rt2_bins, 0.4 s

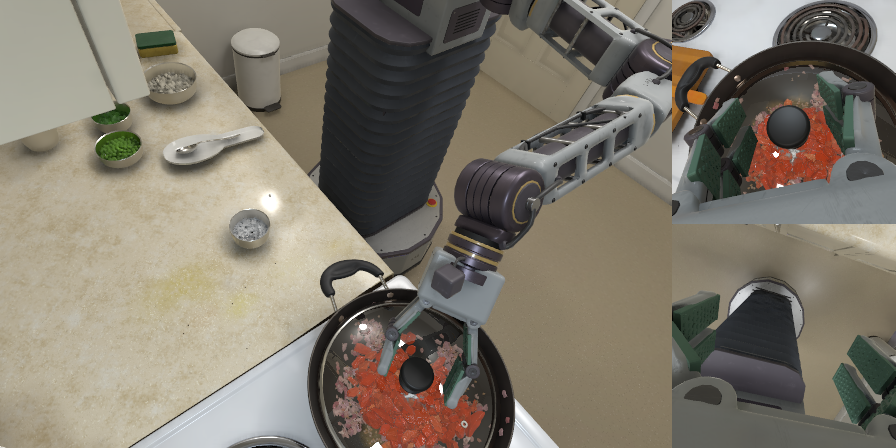R 376 -29 315, 0 0 -100, 0 -100 0, 112. L 665 712 140, 66 36 -66, 49 -87 1, 71. Camera 869 752 637, -40 -44 -80, -81 58 8

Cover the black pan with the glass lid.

0 128 128 128 128 128 128 0 125 126 134 128 128 128 85
